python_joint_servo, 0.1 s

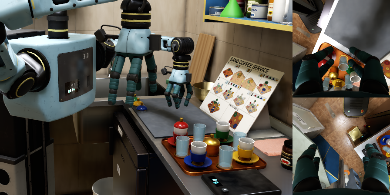R joints 149 52 -123 99 125 -102 -50, 422 -265 335, 0 0 -100, 0 100 0, 112, tips 19 -66 131, 19 66 131, -19 66 131, -19 -66 131. L joints 58 97 -53 128 -82 90 102, 342 360 137, -1 -4 -100, 37 93 -4, 37, tips 18 27 131, 19 -26 131, -19 -26 131, -19 26 131. Torso joints 735. Base. Camera 710 -939 526, -35 90 -27, 93 37 3
right.servo_j([2.595, 0.911, -2.145, 1.725, 2.182, -1.773, -0.871])
right.gripper.move(0.112)
right.move_thumb(0.019, -0.066, 0.131)
right.move_index(0.019, 0.066, 0.131)
right.move_middle(-0.019, 0.066, 0.131)
right.move_ring(-0.019, -0.066, 0.131)
left.servo_j([1.007, 1.685, -0.925, 2.242, -1.433, 1.579, 1.773])
left.gripper.move(0.037)
left.move_thumb(0.018, 0.027, 0.131)
left.move_index(0.019, -0.026, 0.131)
left.move_middle(-0.019, -0.026, 0.131)
left.move_ring(-0.019, 0.026, 0.131)
torso.move(0.735)
base.move(0.000, 0.000, 0.000)

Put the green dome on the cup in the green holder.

right.servo_j([2.594, 0.910, -2.145, 1.725, 2.181, -1.772, -0.870])
left.servo_j([1.028, 1.944, -1.044, 2.254, -1.382, 1.460, 1.544])
left.move_index(0.019, -0.027, 0.131)
